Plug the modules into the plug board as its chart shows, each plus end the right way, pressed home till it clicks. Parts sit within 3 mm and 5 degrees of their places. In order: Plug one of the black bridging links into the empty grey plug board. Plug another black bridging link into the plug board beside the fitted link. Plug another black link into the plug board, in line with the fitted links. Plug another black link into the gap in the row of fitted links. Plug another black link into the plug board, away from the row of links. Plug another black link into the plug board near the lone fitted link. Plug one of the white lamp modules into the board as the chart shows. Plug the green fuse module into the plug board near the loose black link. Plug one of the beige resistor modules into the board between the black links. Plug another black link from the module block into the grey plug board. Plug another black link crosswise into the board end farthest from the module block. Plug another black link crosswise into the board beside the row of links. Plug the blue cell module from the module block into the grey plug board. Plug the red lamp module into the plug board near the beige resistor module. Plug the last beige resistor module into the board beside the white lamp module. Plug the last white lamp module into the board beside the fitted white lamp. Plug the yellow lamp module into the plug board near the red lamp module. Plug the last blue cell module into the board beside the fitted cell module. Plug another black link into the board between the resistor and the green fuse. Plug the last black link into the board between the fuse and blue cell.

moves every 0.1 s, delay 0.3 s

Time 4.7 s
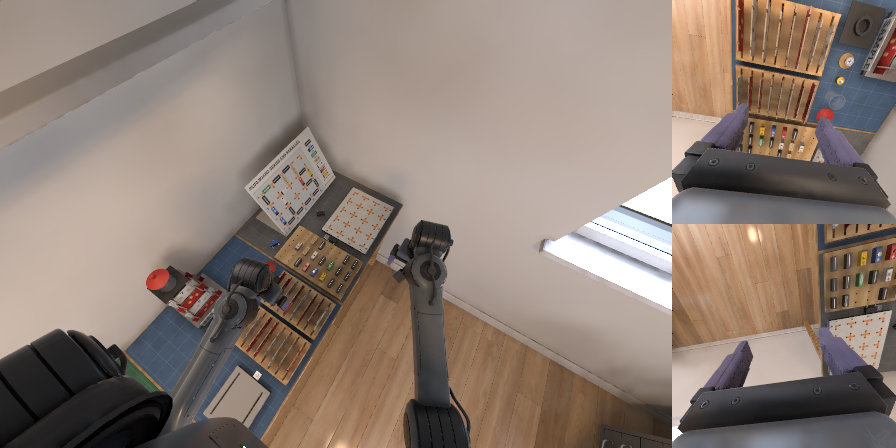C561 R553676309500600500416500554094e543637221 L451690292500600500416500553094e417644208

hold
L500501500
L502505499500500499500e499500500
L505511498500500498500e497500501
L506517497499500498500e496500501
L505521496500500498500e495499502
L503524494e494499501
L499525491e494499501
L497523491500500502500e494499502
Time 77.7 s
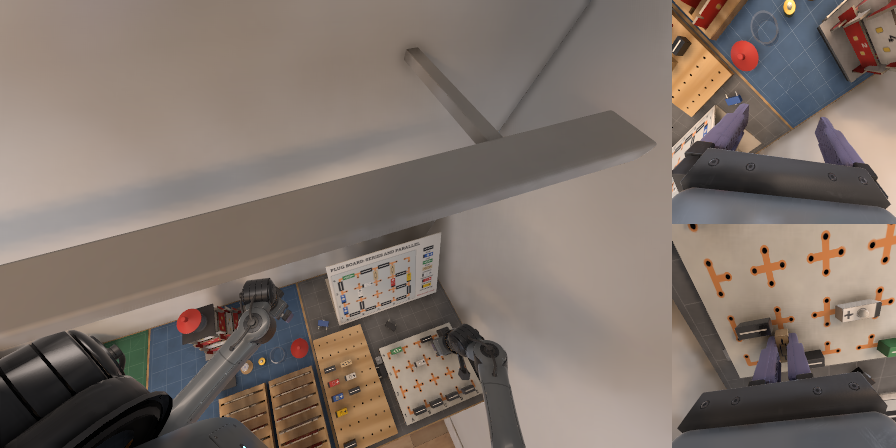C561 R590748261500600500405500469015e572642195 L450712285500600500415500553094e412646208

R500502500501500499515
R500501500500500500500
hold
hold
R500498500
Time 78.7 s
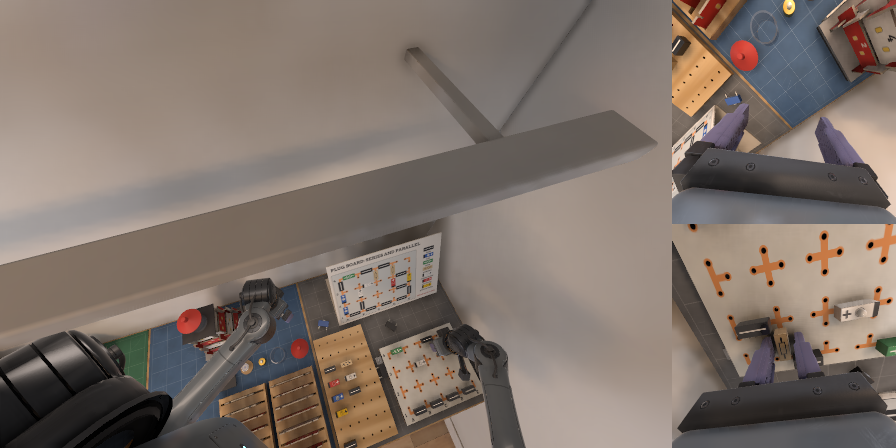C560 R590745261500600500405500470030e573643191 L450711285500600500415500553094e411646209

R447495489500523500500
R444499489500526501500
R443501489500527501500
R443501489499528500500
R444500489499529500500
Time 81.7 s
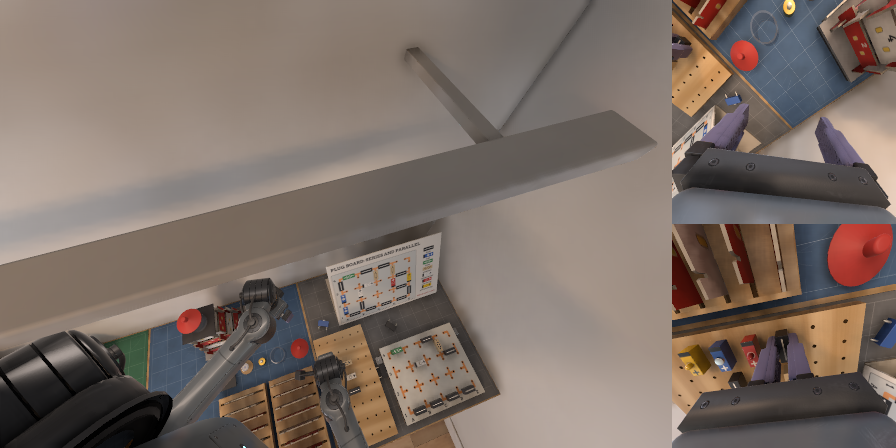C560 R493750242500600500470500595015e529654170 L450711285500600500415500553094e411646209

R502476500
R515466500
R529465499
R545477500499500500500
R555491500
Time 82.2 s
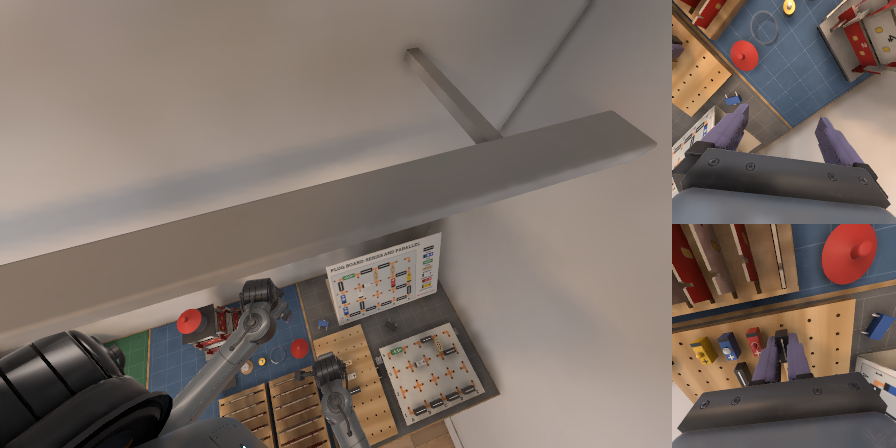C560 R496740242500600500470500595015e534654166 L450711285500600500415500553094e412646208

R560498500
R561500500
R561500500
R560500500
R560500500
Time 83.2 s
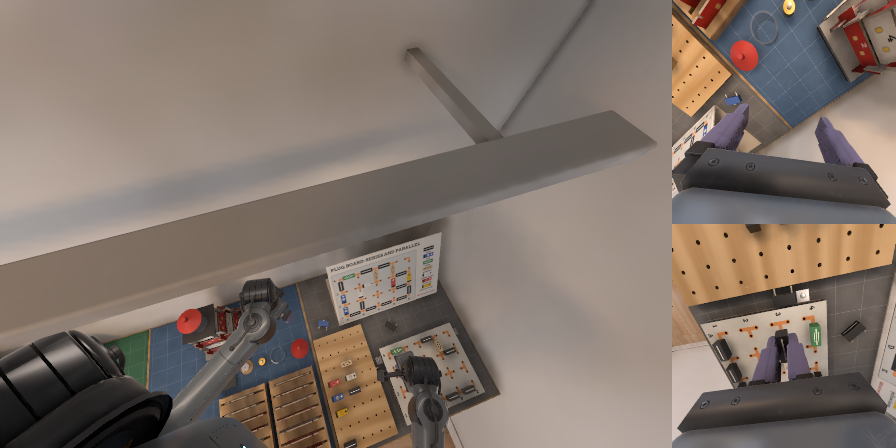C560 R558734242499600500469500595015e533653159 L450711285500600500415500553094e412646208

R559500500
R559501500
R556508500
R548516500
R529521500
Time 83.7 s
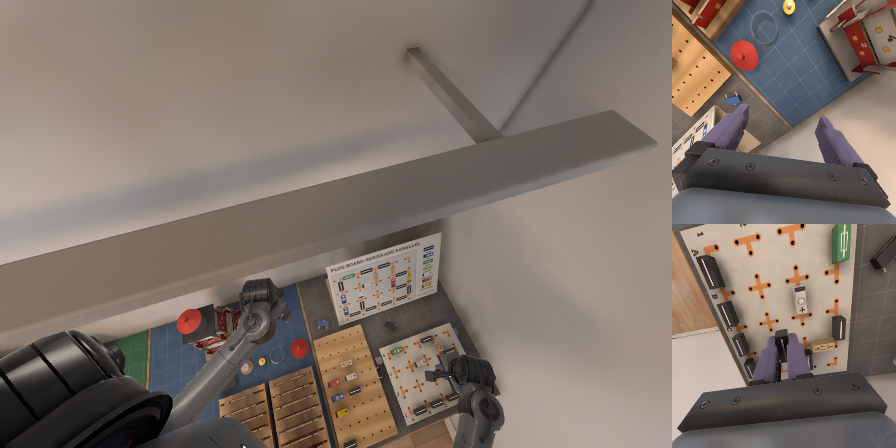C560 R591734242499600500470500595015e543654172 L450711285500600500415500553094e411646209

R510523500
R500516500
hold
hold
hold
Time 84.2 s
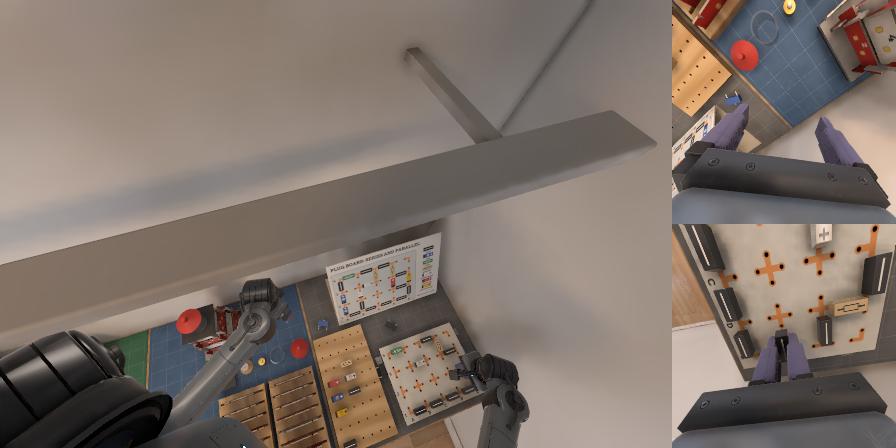C560 R605744242499600499470500595015e554651179 L450711285500600500415500553094e411646209

hold
R498501500
R498502499
R499504499
R500506500
R500506501
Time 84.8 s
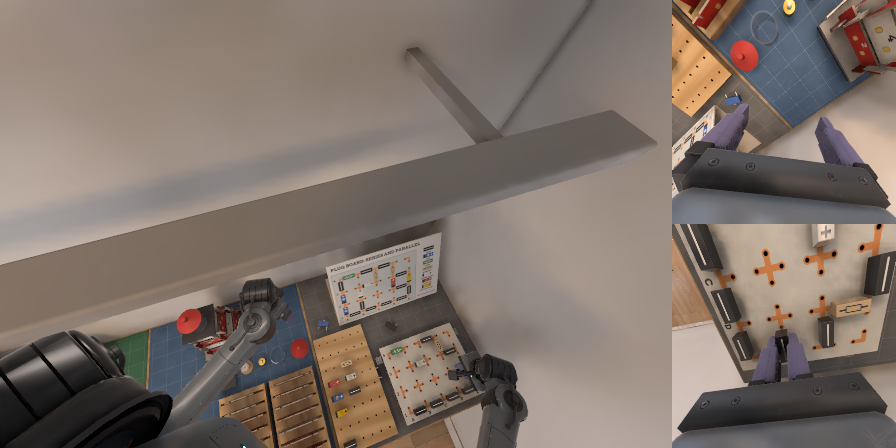C560 R605744242500600500470500595015e554651179 L450711285500600500415500553094e411646209

R500506500
R499507500
R499507500
R499508500
R499510500
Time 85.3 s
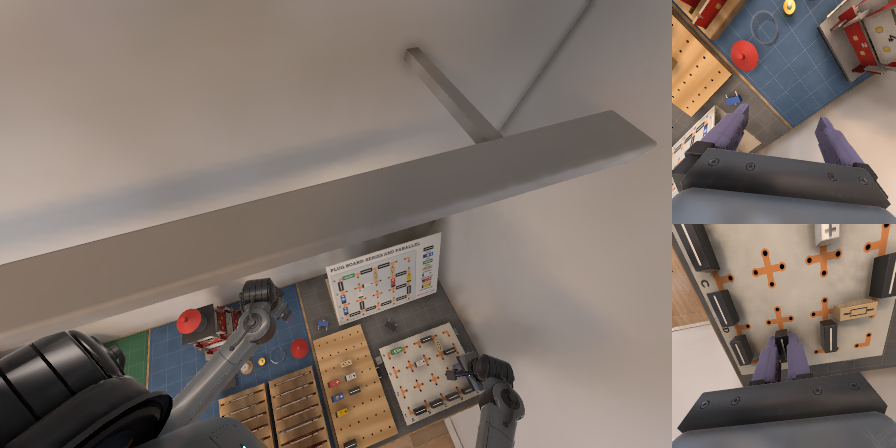C560 R604747242500600499470500595015e555651180 L450711285500600500415500553094e411646209

R499507500
hold
R499507500
hold
R499507500501500500510
R499505500
R499503500500500499515
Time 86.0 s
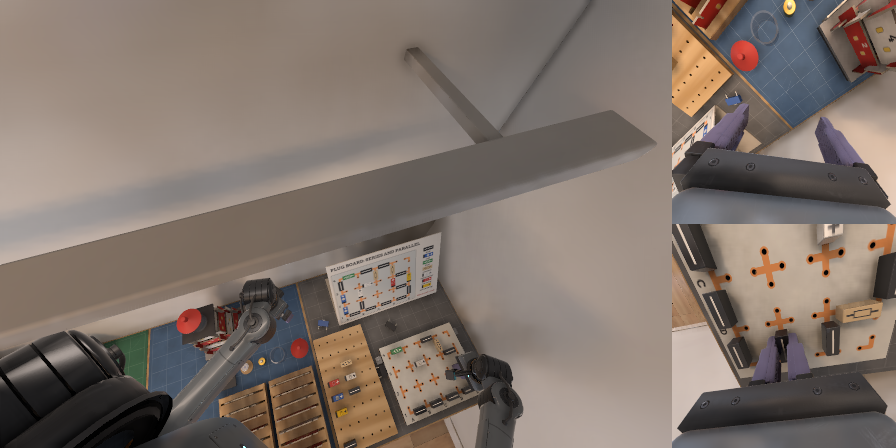C561 R604748242500600499470500595015e556651180 L450712285500600500415500553094e412646209

R499501500
hold
R501491500
R500480500
R487474498
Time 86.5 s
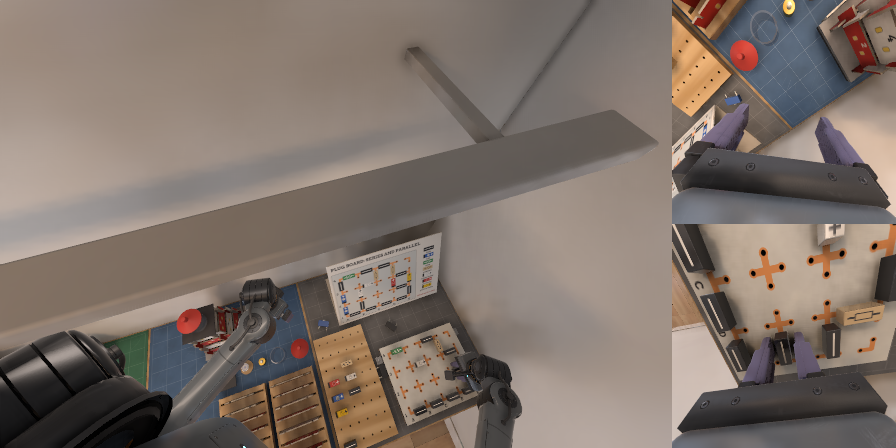C560 R604749242500600500469500595030e556651180 L450711285500600500415500553094e411646209

R467475494
R451484491
R444494490e471502471
R442499490e476499470
R441500490e479497470
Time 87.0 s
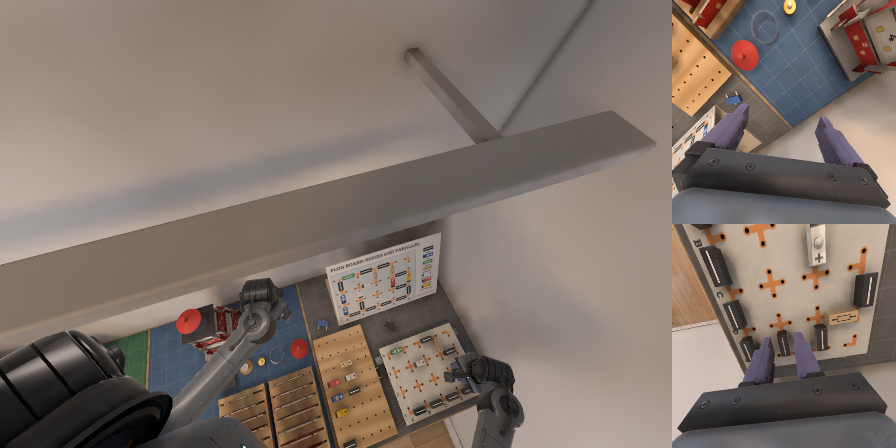C560 R595738240500600500469500595030e543653170 L450711285500600500415500553094e411646209

R440501491e483496471
R441501490e489495472
R442500490e495494474
R442500490e500494478
R442500490e505495482
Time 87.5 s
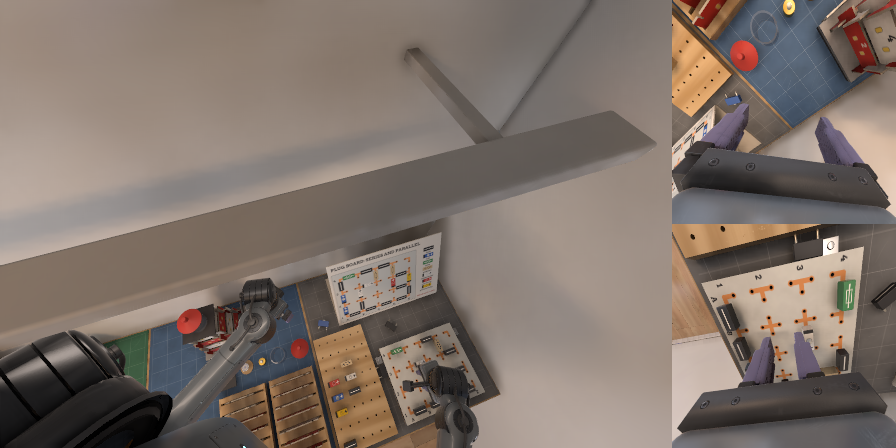C560 R563737235501600500469500595030e534652154 L450712285500600500415500553094e412646209

R442500490e508496487
R443501490500500501500e510497493
R444502491
R456507493
R473512496
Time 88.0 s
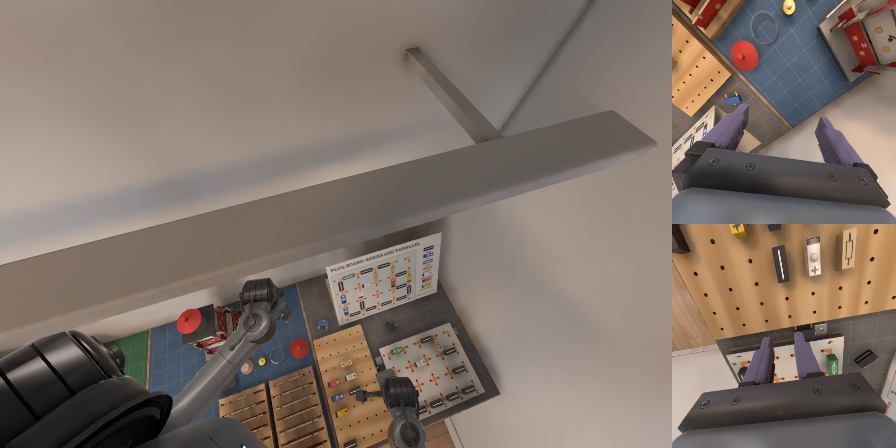C560 R531737229501600500469501595030e537649145 L450711285500600500415500553094e412646209

R487511498
R495505500
hold
hold
hold
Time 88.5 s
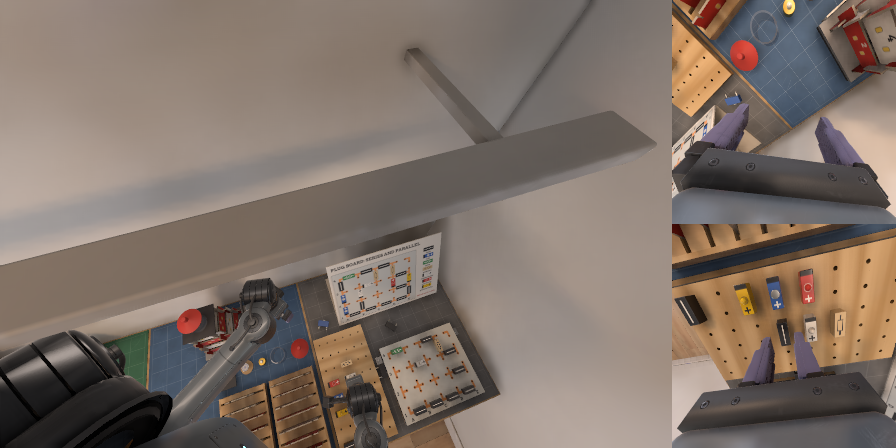C560 R514741227500600500470500595030e538650147 L450712285500600500415500553094e412646209

hold
R500509500
R500518500
R500520500
R499517500500500500470
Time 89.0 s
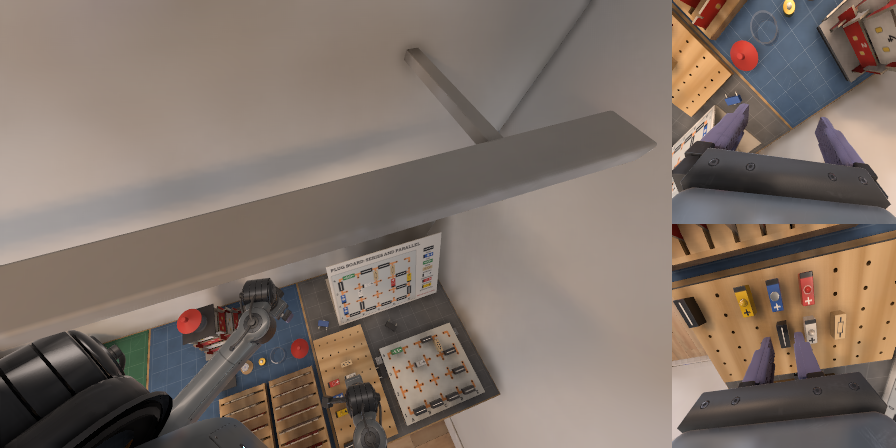C560 R514742227500600500470500595030e538650147 L450712285500600500415500553094e412646208

R500511499
hold
R500500500
hold
hold
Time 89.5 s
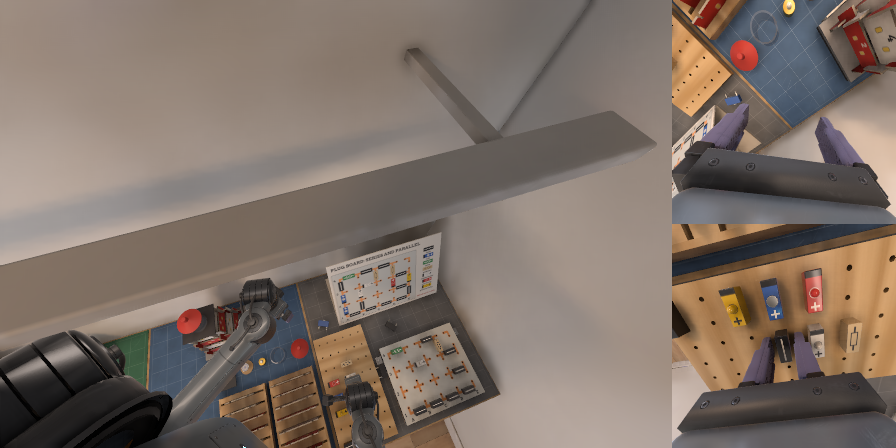C560 R514750227500600499470500595026e536651151 L450712285500600500415500553094e412646209

R500498500
R500488500
R502477500
R510468501500503500500
R522465502500508500500
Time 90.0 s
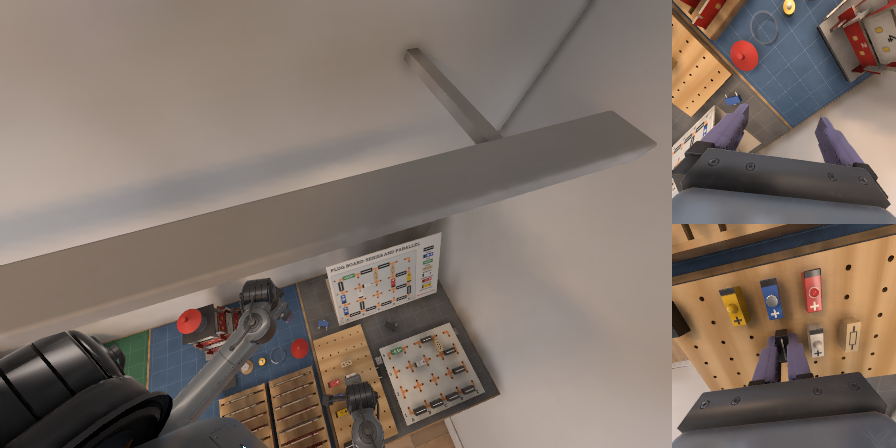C560 R514749227500600499470500595015e536651151 L450712285500600500415500553094e412646208

R537475504500514500500
R550489506500520500500
R555497507500523499500
R556500506500525499500
R557501505500527499500
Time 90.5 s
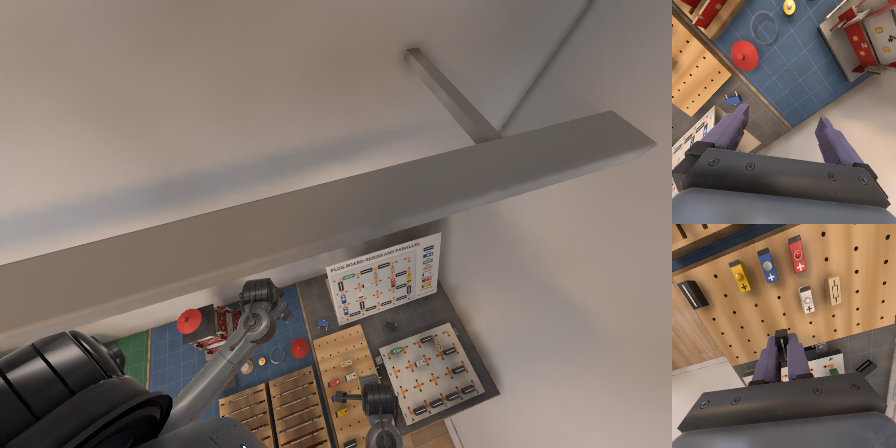C561 R529734228499600500489500599015e533649143 L450712285500600500415500553094e412646208

R556500505500527500500
R556500506500528500500
R556500506500529499500
R555500506499529499500
R556500506499528499500
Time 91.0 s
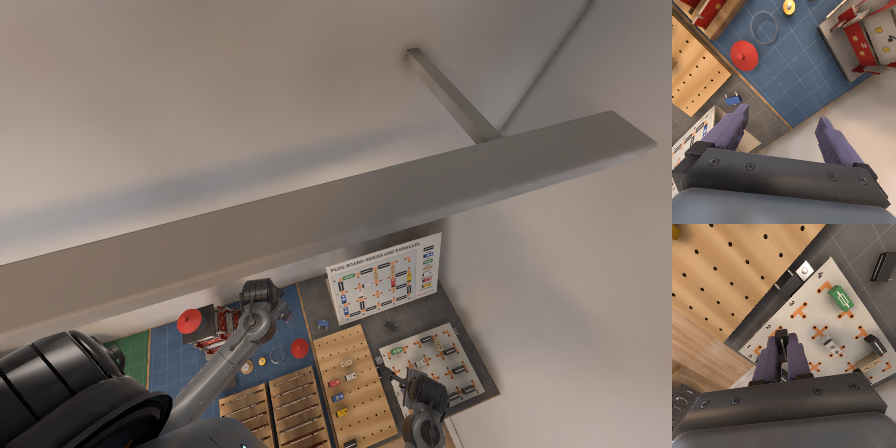C561 R560734231499600500539500592015e522651154 L450712285500600500415500553094e412646208

R556499507500527499500
R556499506500526500500
R555500506500525500500e528501531
R554502506500523499500
R550509504500519499500
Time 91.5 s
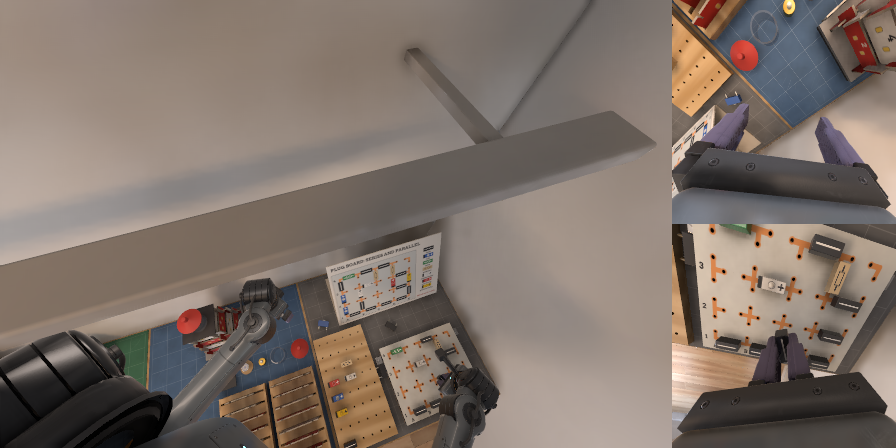C560 R591734234499600500580501560015e530654174 L450712285500600500415500553094e412646208

R541517504500515500500
R524522503500509499500
R508521501500503499500
R499514499
hold
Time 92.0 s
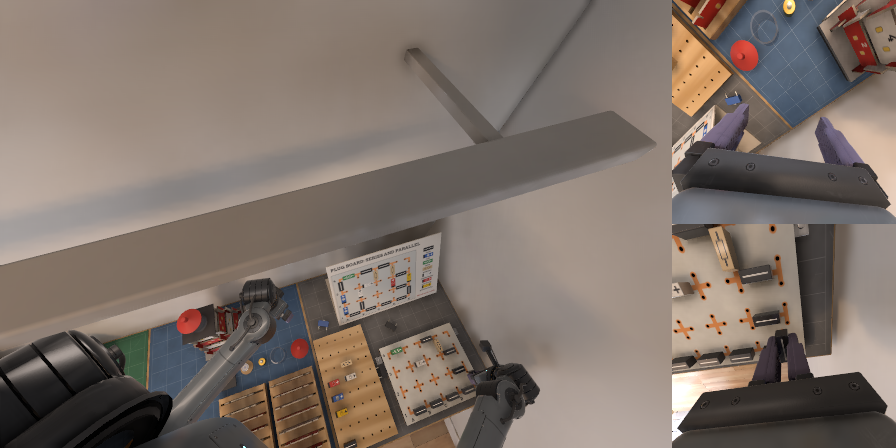C560 R613740237499600500595501531015e544652187 L450712285500600500415500553094e412646208

hold
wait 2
R500501500
R500502500
R500504500
R500505500
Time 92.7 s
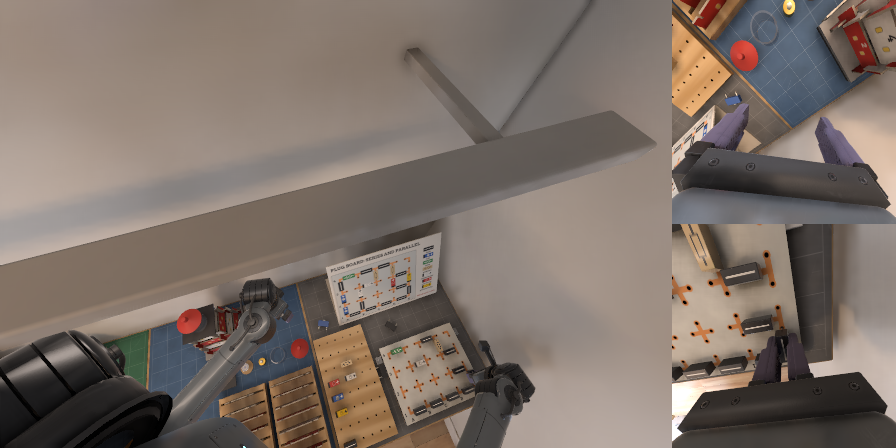C560 R614744237500600500595500531015e547651190 L450712285500600500415500553094e412646208

R500505500
R500505500
R500507500
R500508500
R500507500
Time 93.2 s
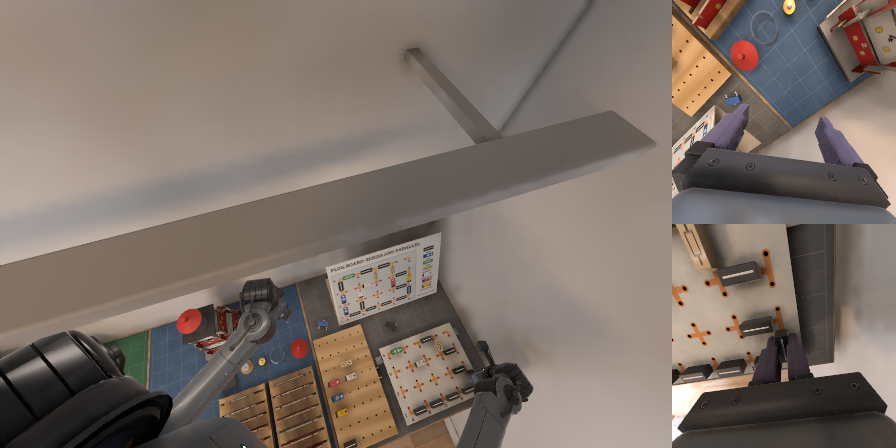C560 R614746237500600500595500531015e548651191 L450712285500600500415500553094e412646209

R500509500
R500508500
hold
hold
R500504500500500499510
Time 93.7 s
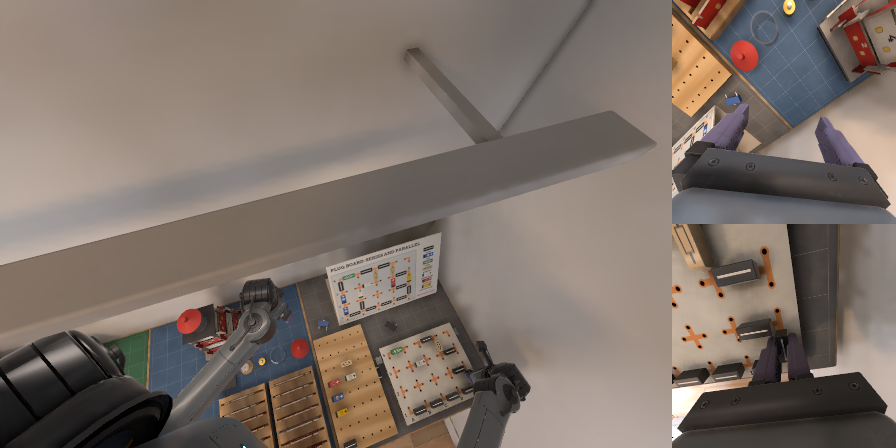C560 R614749237499600500595501531015e549650192 L450712285500600500415500553094e412646208

R500502500500500499515
R500501500
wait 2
R500498500
R500488500
R497478499500499500500
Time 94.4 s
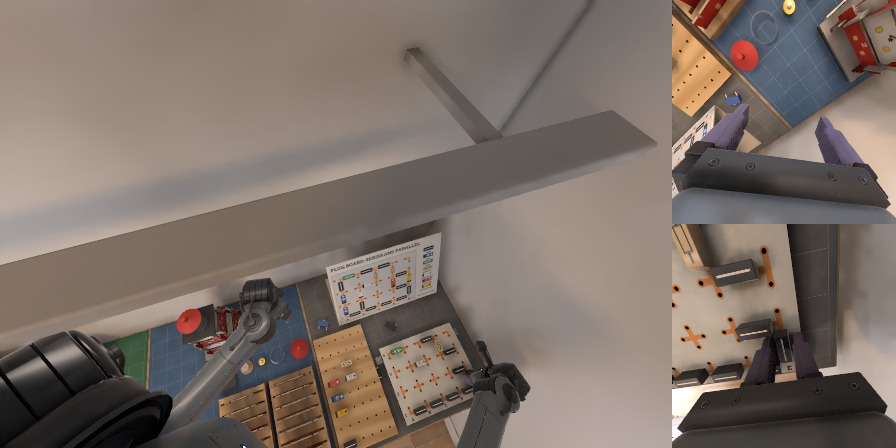C560 R614749237500600500595500531030e549650192 L450711285500600500415500553094e412646209

R482474492500494500500
R466476485500488500500
R453487480500483501500
R449496478500480501500
R446500477500478500500e464498456
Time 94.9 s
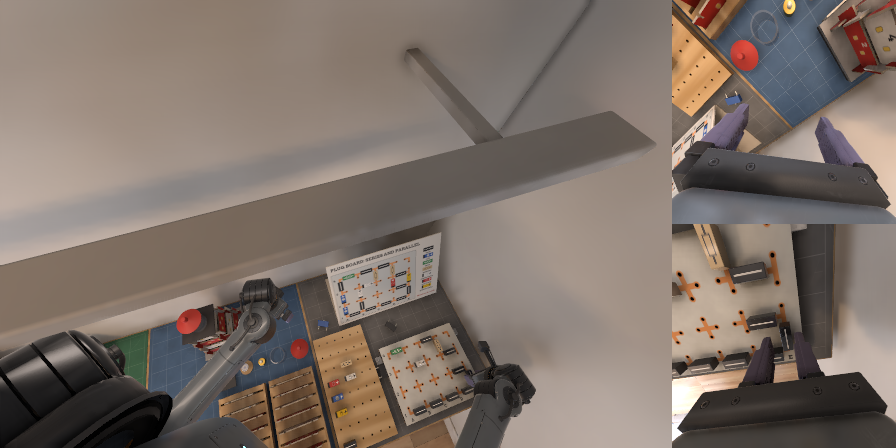C560 R611741236500600500594500534030e543652186 L450711285500600500415500553094e412646209

R445501476500476500500
R446501476500475500500
R446501477500474500500
R447501477500474501500
R447501477500474501500
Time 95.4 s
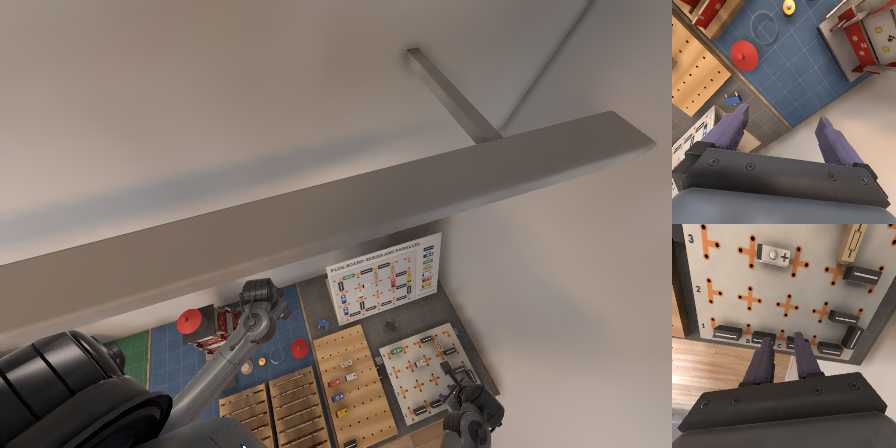C560 R581737223500600500571500570030e519651159 L450712285500600500415500553094e412646209

R447500478500474500500
R446500477500473500500e511482454
R447500477500474501500e519482458
R447501477500476501500e525484465
R447501478500477500500e529487473
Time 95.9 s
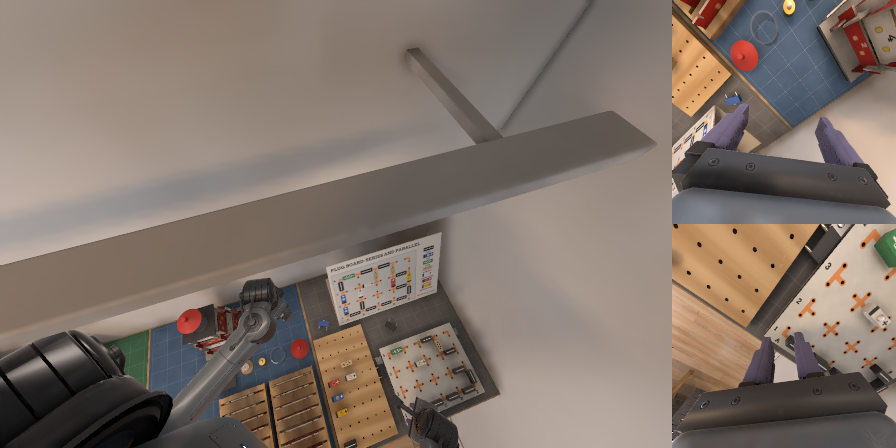C560 R554737211501600500533500594030e515644139 L450712285500600500415500553094e412646209

R447500478500478500500e530490482
R449501478500480501500e527494491
R453504479500483501500
R467509486500489500500
R481512492500494500500
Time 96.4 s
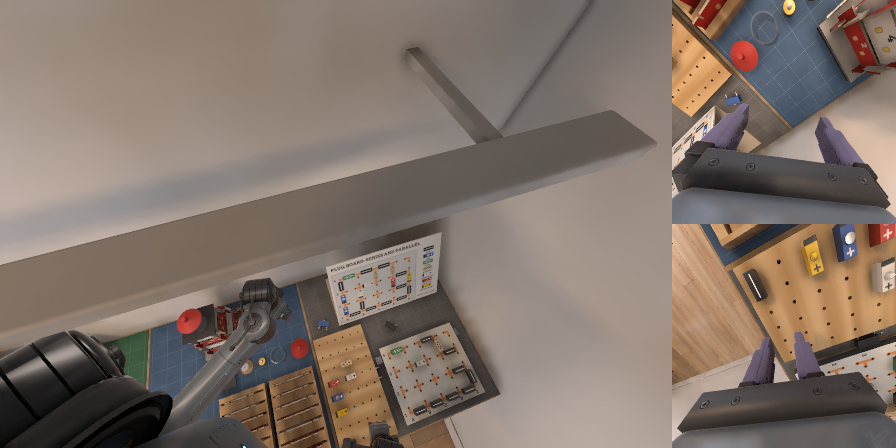C561 R522737198500600500484500599030e533636121 L450711285500600500415500553094e412646208

R492509498
hold
hold
hold
R500509499
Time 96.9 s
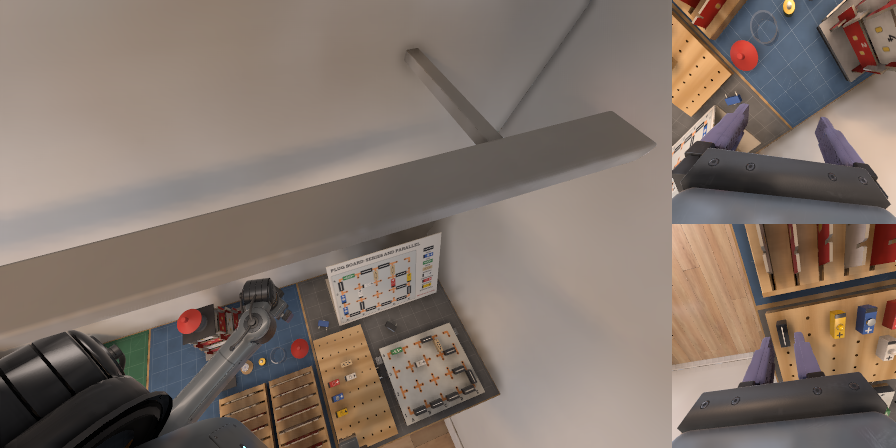C560 R510741192500600500469500595030e534637122 L450712285500600500415500553094e412646208

R500517500
R500519501
R500517501500500500470
R500510500
R500503500
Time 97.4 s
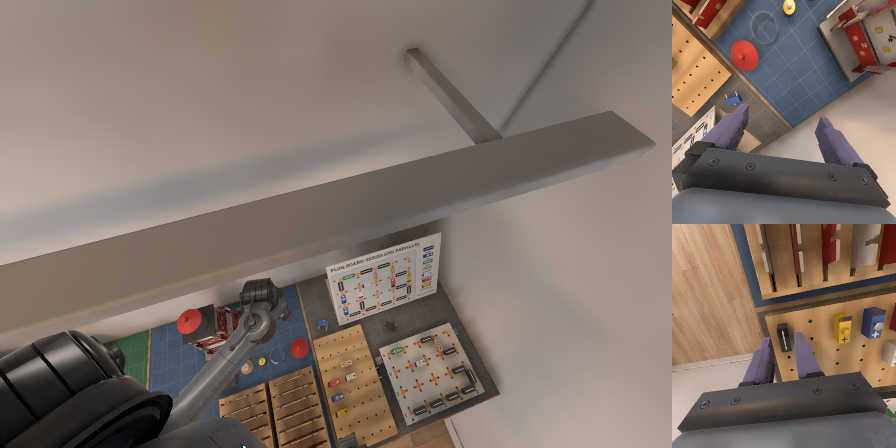C561 R510745192500600500469500595030e533638123 L450712285500600500415500553094e412646208

hold
hold
hold
R501498500
R501488500
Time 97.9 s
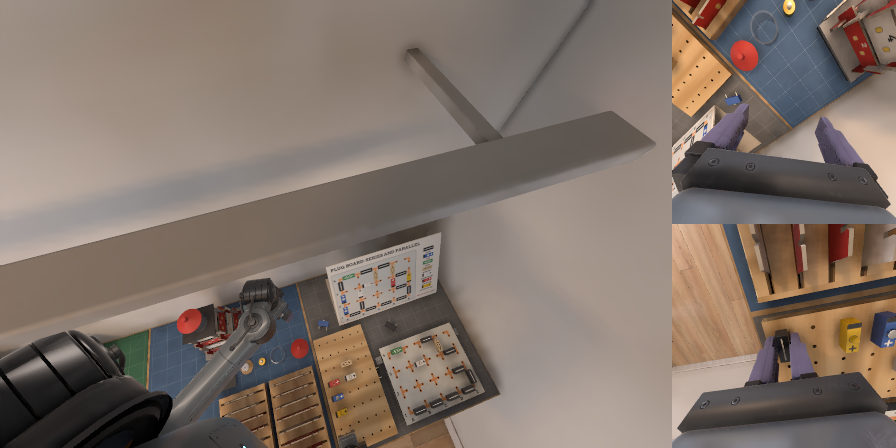C560 R510750192500600500469500595016e531639125 L450712285500600500415500553094e412646208

R502476501500499500500
R511467505500494500500e520494491
R522465510499487500500
R535476518500478500500
R543490523500471500500
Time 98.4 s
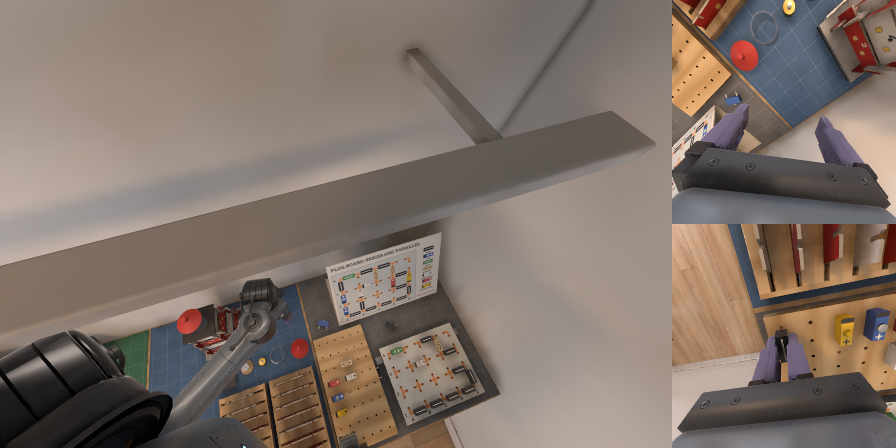C560 R510745192500600500469500595015e533638123 L450712285500600500415500553094e412646208

R545498523500468500500
R543500521500467500500
R540500520500467500500
R540500520500467500500
R540500520499467500500
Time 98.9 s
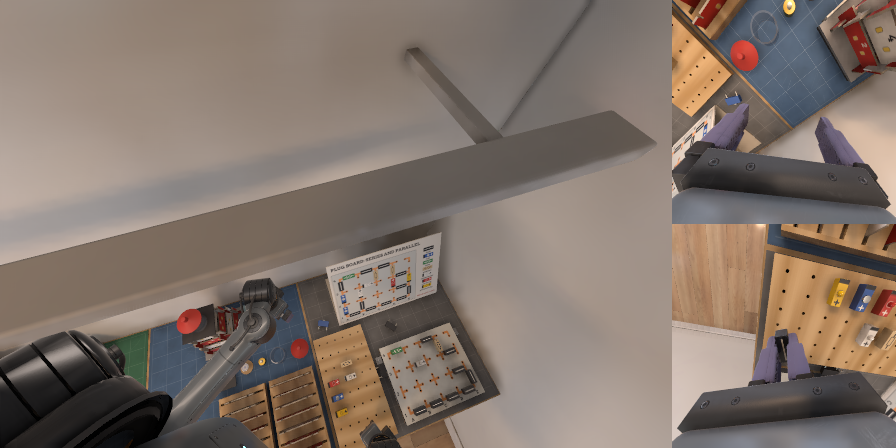C560 R531734203500600500427500568015e544638124 L450711285500600500415500553094e412646209

R540500520499467500500
R542500521500468500500e520511528
R543502522500468501500
R543509522500470500500
R538517520500475500500
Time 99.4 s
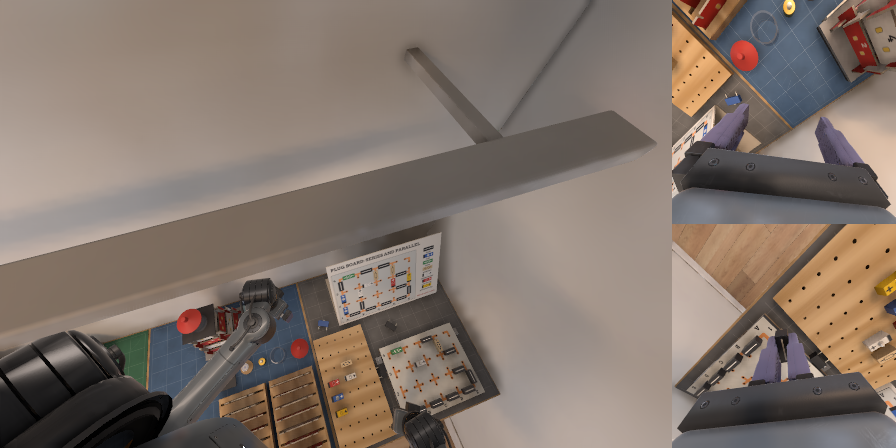C561 R553734214500600500401500512015e550644136 L450711285500600500415500553094e412646209

R524522511500485500500
R508522504
R499514499
R499504499
hold
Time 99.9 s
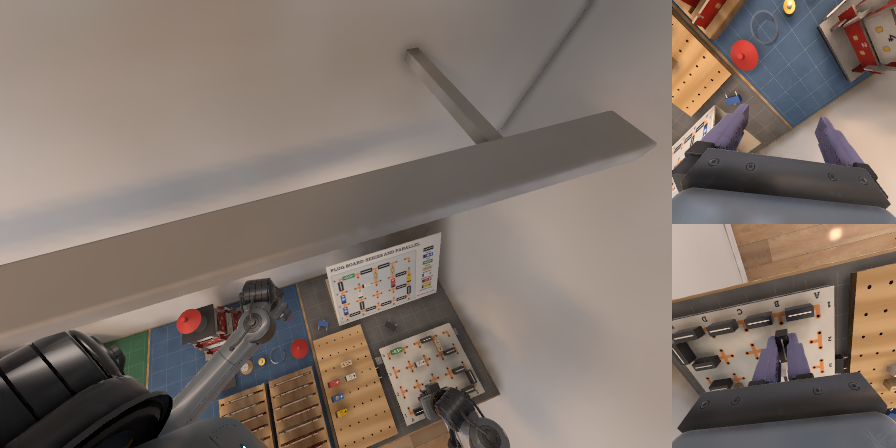C560 R572742223500600500405500469015e563645149 L450711285500600500415500553094e411646209

hold
R500501500
R500502500
R500502500
R499503500
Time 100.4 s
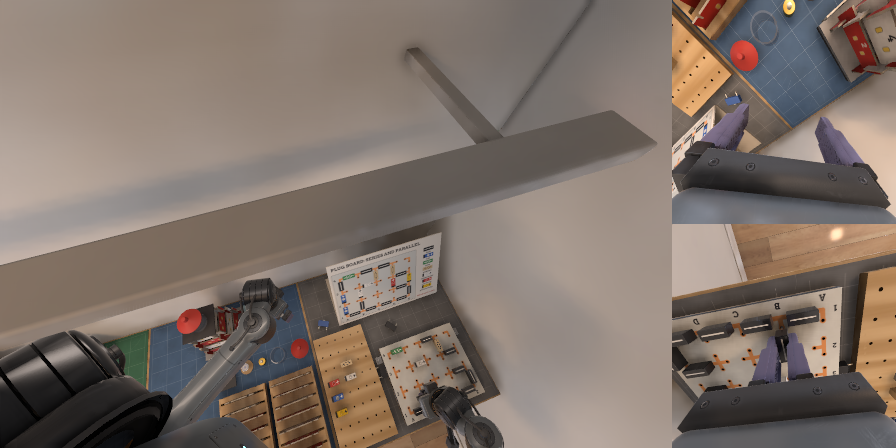C560 R571744223500600500405500469015e563645149 L450711285500600500415500553094e412646209

R500505500
R500506500
R500506500
R500505500
R500505501
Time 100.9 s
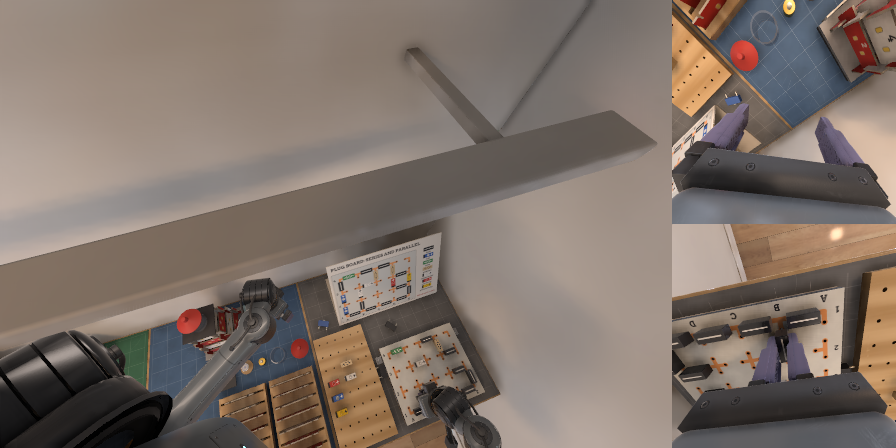C560 R571747223500600500405500469015e563646150 L450711285500600500415500553094e412646209

R500505500
R500507500
R500508500
hold
hold
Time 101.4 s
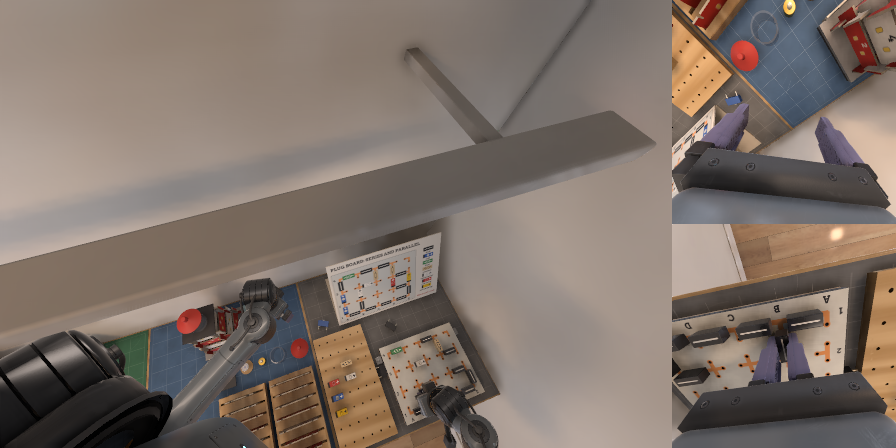C561 R571748223500600500405500469015e564646151 L450712285500600500415500553094e412646209

R499504500500500500510
R499502500500500500515
hold
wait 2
R500500500
hold
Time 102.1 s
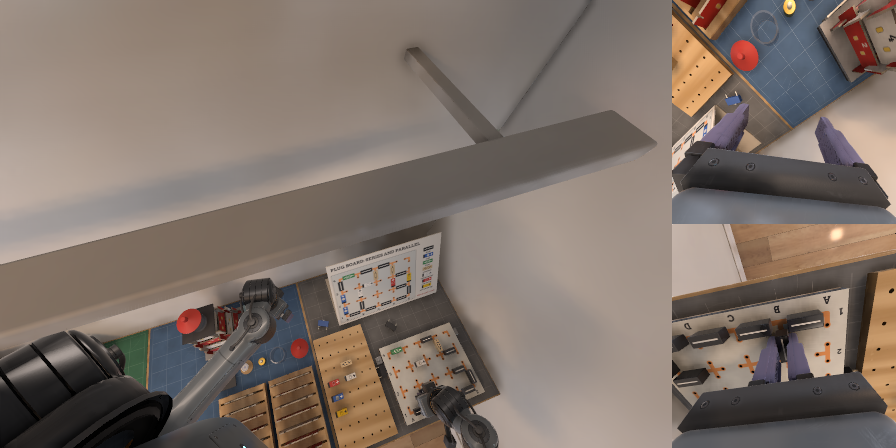C561 R571748223500600500405500469020e564646151 L450711285500600500415500553094e411646209

R500497500
R500487500
R496476500500502500500
R478474500500512500500
R458479499500523500500
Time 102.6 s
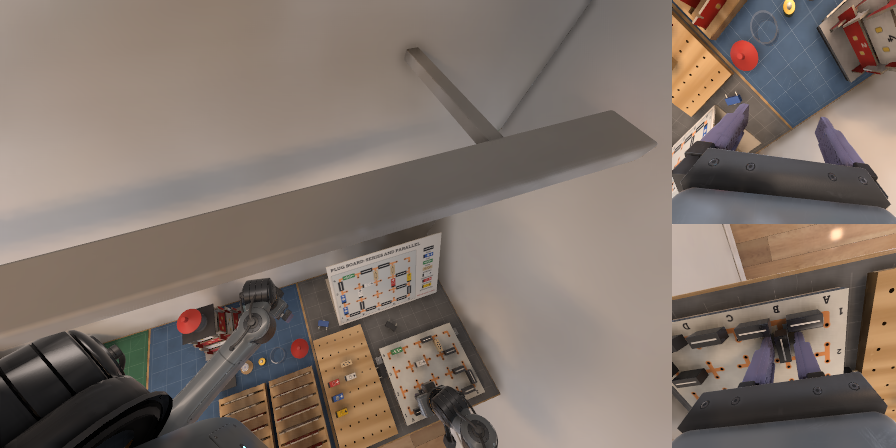C560 R571748223500600500405500469030e564646151 L450711285500600500415500553094e411646209

R447488499500530500500
R447496499500534500500
R449500500500535500500
R450500500500534500500
R452500499500534500500
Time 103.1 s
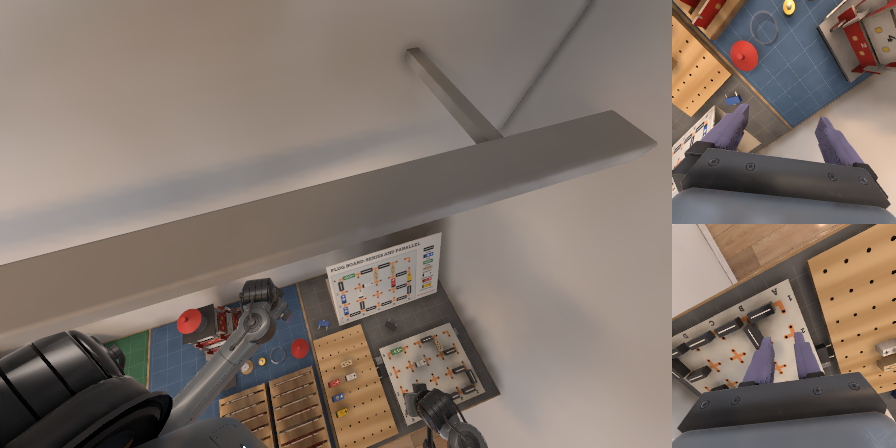C560 R556737223500600500400500499030e551647143 L450711285500600500415500553094e412646209

R452500499500535500500
R451500499500534500500
R450500500500534500500
R448501499500533500500
R448503499500530500500
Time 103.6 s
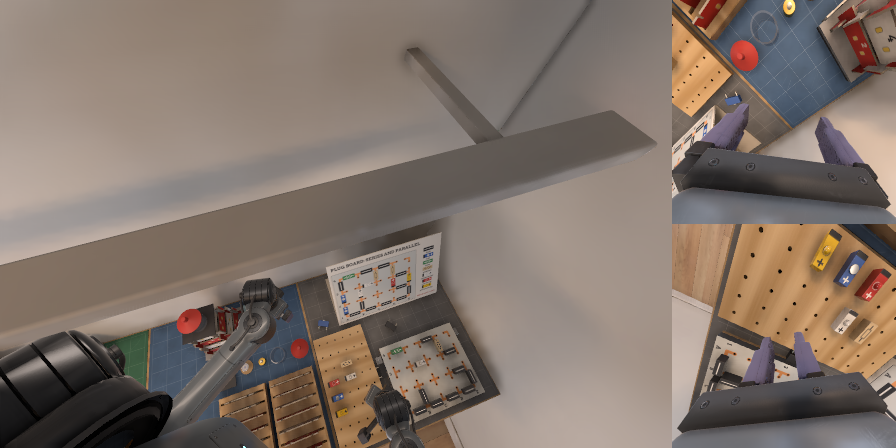C560 R529737222500600500421500561030e542647140 L450711285500600500415500553094e411646209

R461508499500521500500
R478512501501511500500
R491509500500505500500
hold
hold
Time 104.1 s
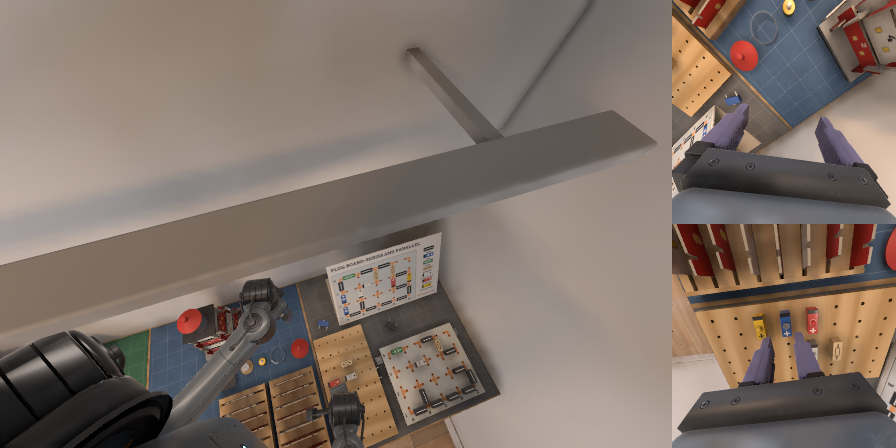C560 R501740222500600500467500594030e534650147 L450711285500600500415500553094e411646209

hold
hold
R500509501e500501503
R500518501
R500520500
R500518499501500500470
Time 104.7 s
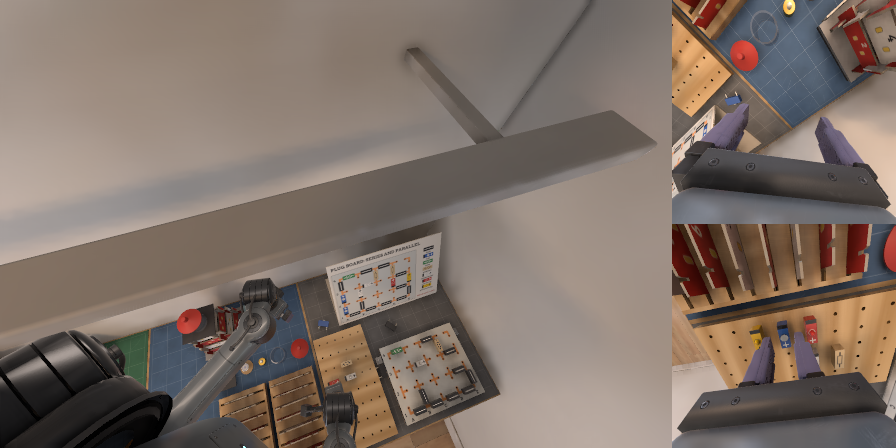C560 R500742222500600500470500595030e533650148 L450711285500600500415500553094e412646209

R500511500
hold
R500500500
hold
hold
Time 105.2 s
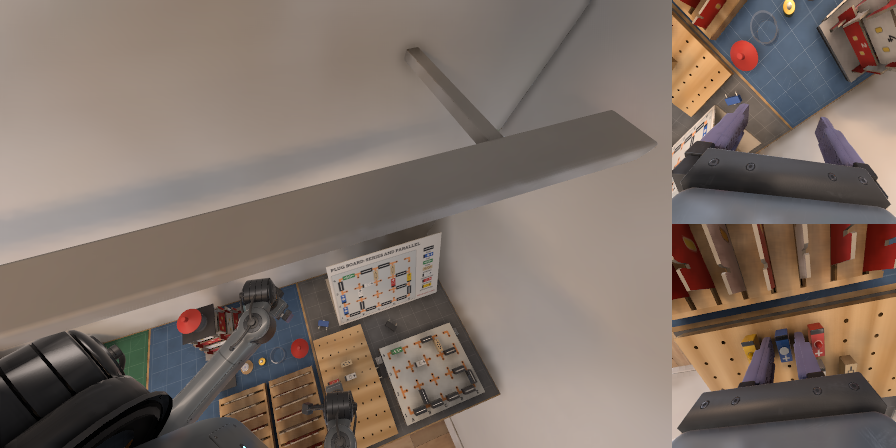C560 R500750222500600500470500595022e530651150 L450711285500600500415500553094e411646209

R500498500
R500488500
R502477500500498500500
R511468499500493500500
R522465499499486500500
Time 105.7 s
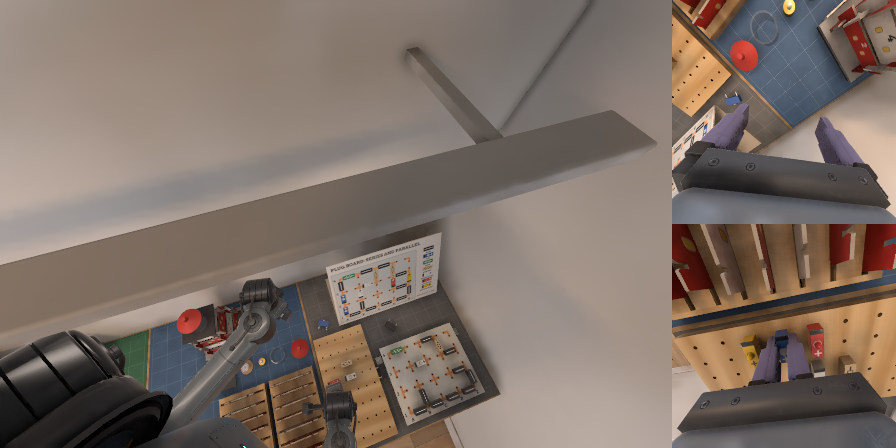C560 R500749222500600500470500595015e531651149 L450711285500600500415500553094e412646209

R534475498499477500500
R540489498500471500500
R541498497500468500500
R539500498500468500500
R537500499500468500500
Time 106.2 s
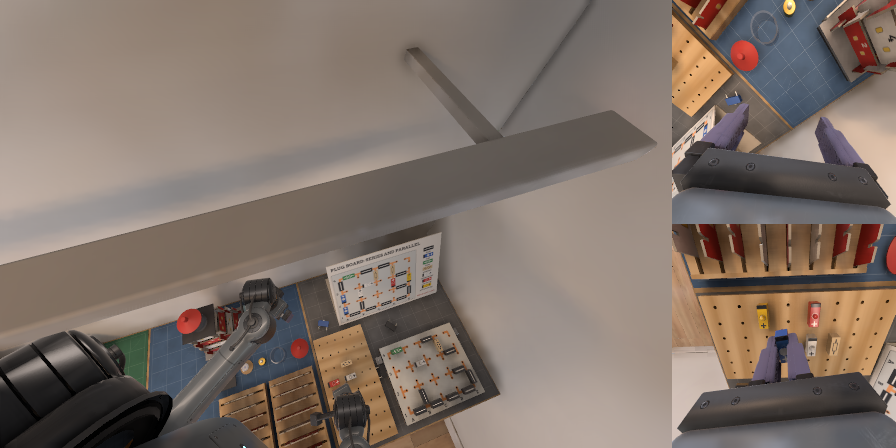C560 R511734221500600500445500584015e541648141 L450711285500600500415500553094e412646209

R536500498500468500500
R537500497500468500500e511497498
R537500497500468500500e513498500
R539501498500468500500e512499502
R539503497500469500500
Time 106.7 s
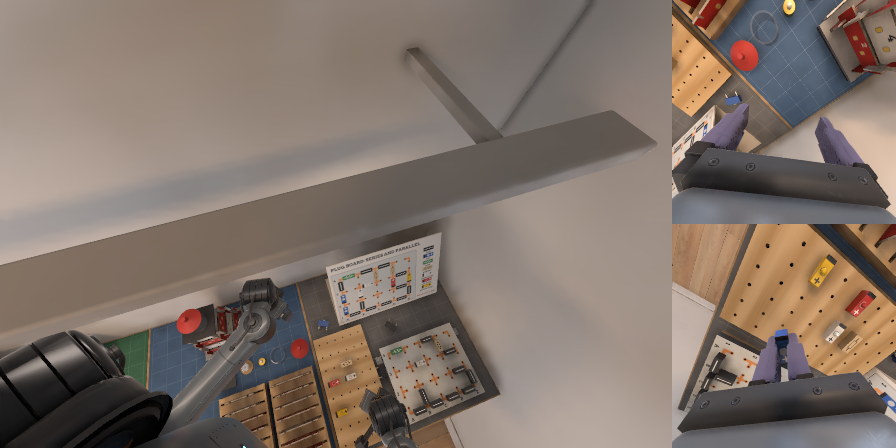C560 R530734220500600500409500542015e543646137 L450711285500600500415500553094e412646209

R539509498500470500500
R537516498500474500500
R523522499500484500500
R507523499
R500514500
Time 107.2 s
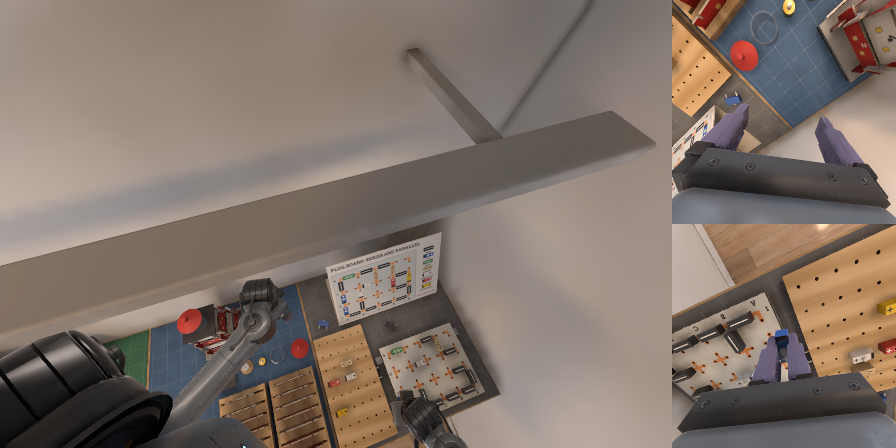C560 R553737219500600500402500478015e557645141 L450712285500600500415500553094e412646208

R500504500
hold
hold
hold
R500501500
